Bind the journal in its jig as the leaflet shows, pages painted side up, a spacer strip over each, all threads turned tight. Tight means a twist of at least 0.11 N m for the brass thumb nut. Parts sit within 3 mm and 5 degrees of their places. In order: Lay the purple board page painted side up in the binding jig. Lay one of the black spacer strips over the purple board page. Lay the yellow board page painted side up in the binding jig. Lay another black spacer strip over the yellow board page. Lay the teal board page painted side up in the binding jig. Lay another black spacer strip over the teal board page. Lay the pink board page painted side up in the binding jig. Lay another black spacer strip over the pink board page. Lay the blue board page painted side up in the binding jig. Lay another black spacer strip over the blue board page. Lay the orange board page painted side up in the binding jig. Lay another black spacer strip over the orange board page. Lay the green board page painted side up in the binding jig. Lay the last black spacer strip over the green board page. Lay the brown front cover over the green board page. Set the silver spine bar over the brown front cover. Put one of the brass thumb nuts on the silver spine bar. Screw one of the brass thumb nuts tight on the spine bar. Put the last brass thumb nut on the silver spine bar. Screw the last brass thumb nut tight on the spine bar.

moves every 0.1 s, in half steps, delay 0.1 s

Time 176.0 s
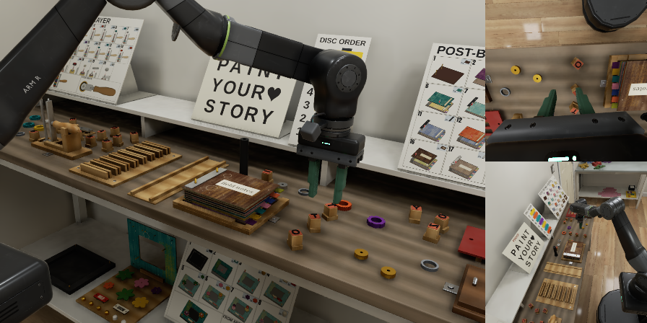C522 R547595435500600500414500550038e460498426

R576520440500498500500
R549538461
R520552484
R503542496
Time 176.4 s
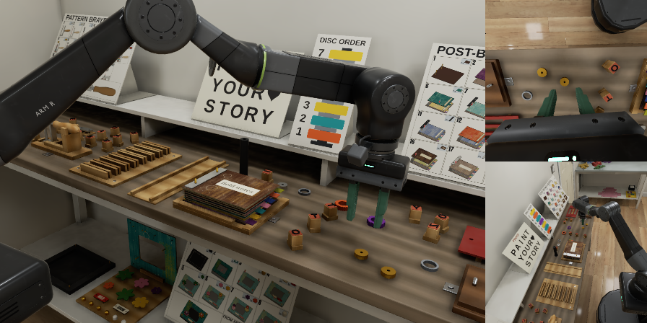C522 R561601424499600500413499549038e472513421

R498526500
R496512499
hold
hold
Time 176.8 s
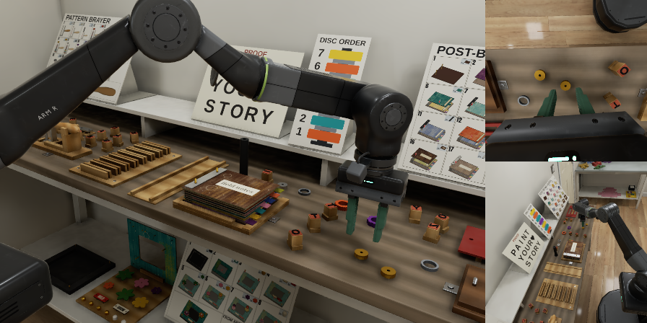C522 R561607424500600500413499549038e474516421

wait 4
R498510498
R498524498
R498536498
R498540500500500498500
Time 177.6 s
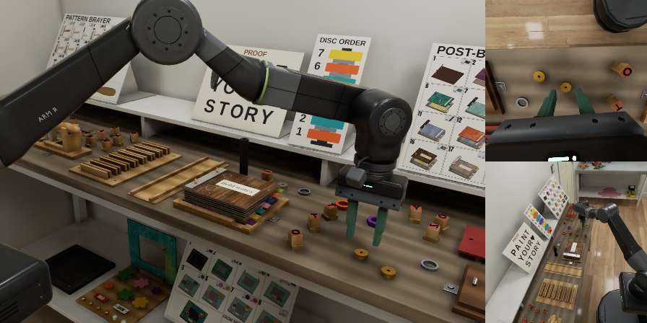C522 R561610424500600500413499549038e475517421

R498534500
R498522500
hold
R498500500500500500462
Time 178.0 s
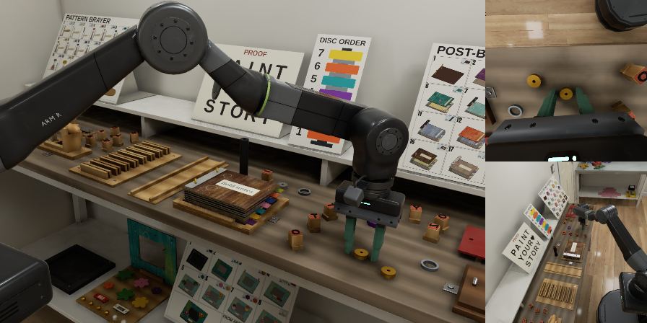C522 R561617424500600500413500549038e476520422

hold
hold
hold
R496498497
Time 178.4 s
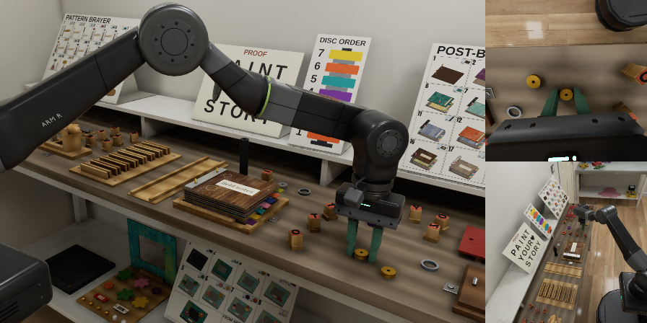C522 R562618424500600500413500549024e477521422

hold
hold
hold
R498482500
